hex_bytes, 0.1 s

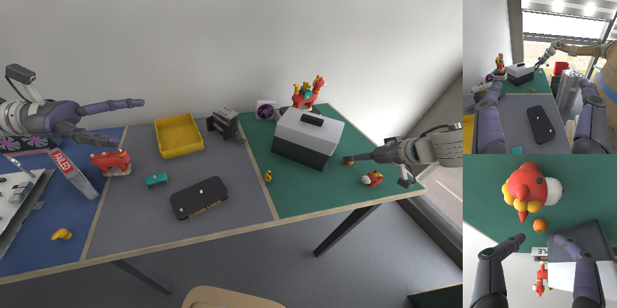R 392 406 391, -13 77 63, -98 0 -20, 48, tips 0 -32 146, 0 32 147. L -193 188 278, 99 7 11, 11 -12 -99, 126, tips 0 75 146, 0 -74 147. Base. Camera 453, 0 71 71, 100 0 0

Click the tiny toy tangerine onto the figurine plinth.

8177F685A8008008009F2800800800800800800800800800800800800000800800800800800800800800800
